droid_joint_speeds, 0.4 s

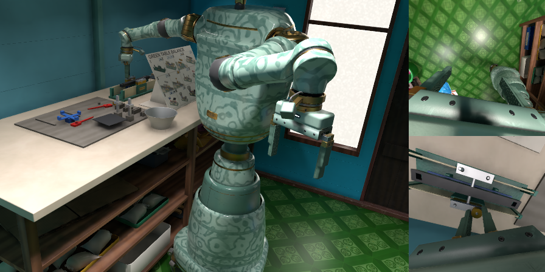R joints 114 109 -127 38 -103 87 -58, 60 -816 104, 0 0 -100, 62 79 0, 23. L joints 88 2 71 88 46 139 40, 410 554 270, 0 0 -100, 0 -100 0, 110. Torso joints 349. Base. Camera 1013 939 603, -61 -69 -39, -77 64 7

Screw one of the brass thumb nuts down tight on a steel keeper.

[0.07, 0.01, 0.01, -0.01, -0.10, 0.04, 2.03, 0.84, 0.00, 0.00, 0.00, 0.00, 0.00, 0.00, 0.00, 0.00, -0.001, 0.000, 0.000, 0.000]
